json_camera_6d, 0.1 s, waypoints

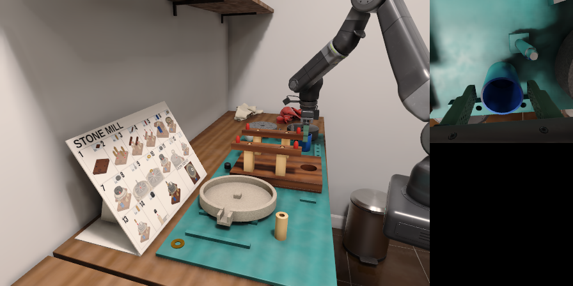R 378 -28 1153, 2 94 35, 32 -33 89, 68. Camera 1258, -2 -94 -35
{"arm": {"position": [0.378, -0.028, 1.153], "rotation": [-0.948, -0.088, 0.305, 0.317, -0.334, 0.888], "gripper": 0.068}}

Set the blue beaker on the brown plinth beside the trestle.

{"arm": {"position": [0.378, -0.028, 1.154], "rotation": [-0.947, -0.097, 0.305, 0.320, -0.335, 0.886], "gripper": 0.028}}
